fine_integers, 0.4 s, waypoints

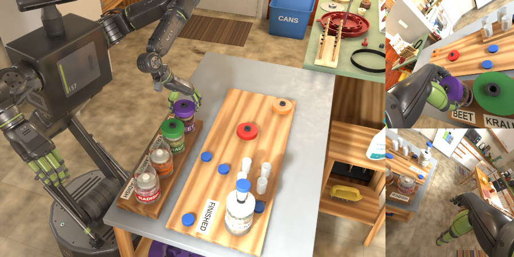R 359 -352 281, 0 0 -100, 100 0 0, 96, tips 15 -12 123, 21 106 124, 4 106 125, -13 107 122, -28 104 102. L 408 168 135, 1 1 -100, -74 -68 -1, 71, tips 16 -5 124, 21 -90 126, 4 -93 125, -12 -90 121, -27 -89 109. Base. Camera 1018 -668 991, -42 61 -68, 83 56 0
35853,-35203,28094,-22189,-22195,-6,9600,1493,-1203,12306,2112,10564,12424,395,10632,12533,-1255,10668,12163,-2815,10435,10223,40801,16779,13550,-28668,12610,-137,7116,1558,-536,12447,2073,-9013,12628,390,-9291,12517,-1226,-8988,12133,-2710,-8932,10913,0,0,0

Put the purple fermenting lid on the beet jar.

35860,-35164,28108,-22188,-22191,8,9600,1492,-1200,12307,2113,10562,12425,393,10631,12533,-1256,10666,12164,-2816,10434,10224,39869,16561,13266,-21597,22809,-111,5606,1545,-3632,12054,2059,-7821,12663,486,-7693,12417,-1126,-8497,12136,-2706,-8990,10892,0,3,2
